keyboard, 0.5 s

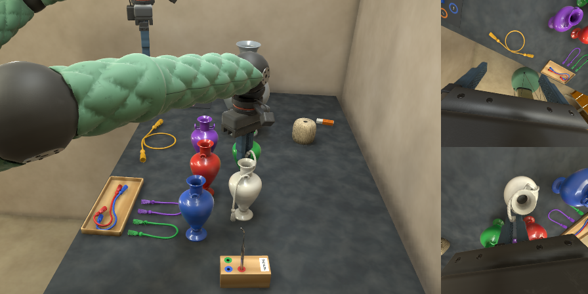R 69 496 825, 0 100 0, -76 0 -65, 9. L -207 330 1143, 0 100 0, 16 0 -99, 110. Camera 1448, 1 50 87, 100 -3 0

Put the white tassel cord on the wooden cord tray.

R> d3 r53 s43 x9
